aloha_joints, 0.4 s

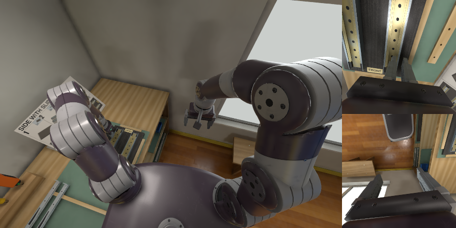R joints -24 10 9 122 0 40 24, 344 -60 332, 0 0 -100, 0 100 0, 94. L joints 44 35 51 76 2 17 -53, 331 445 84, 2 0 -100, 13 99 0, 17. Torso joints 804. Base. Camera 12 12 888, 55 8 -83, 15 -99 0
[0.762, 0.612, 0.883, 1.333, 0.031, 0.299, -0.920, 0.18, -0.423, 0.178, 0.149, 2.125, 0.001, 0.691, 0.422, 1.00, 0.804, 0.000, 0.000, 0.000]

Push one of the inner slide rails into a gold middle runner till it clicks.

[1.086, 0.501, 0.972, 1.441, 0.009, 0.217, -1.224, 0.37, -0.421, 0.177, 0.148, 2.124, 0.000, 0.694, 0.422, 1.00, 0.803, 0.000, 0.000, 0.000]
